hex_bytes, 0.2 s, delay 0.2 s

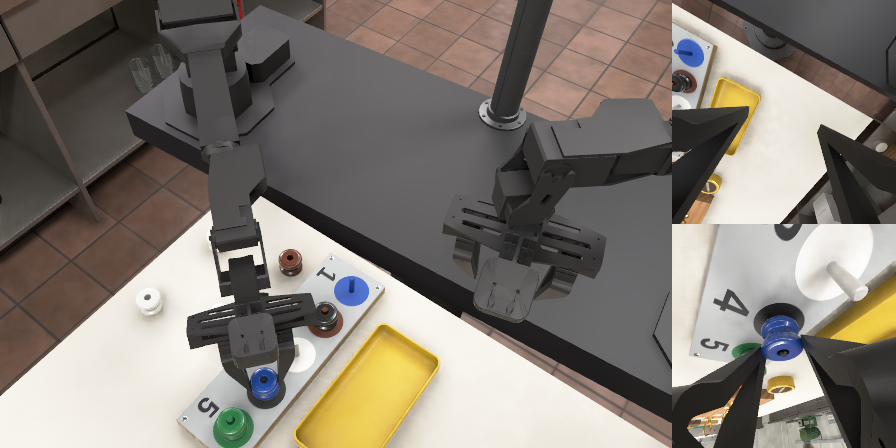R -89 717 300, 11 87 -47, 98 0 22, 34. L 188 570 352, 5 100 -1, 91 -5 -40, 66. Camera 768, 0 80 61, 100 0 0

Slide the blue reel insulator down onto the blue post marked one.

7878016EA8027DF7FFA32800800800800800800000
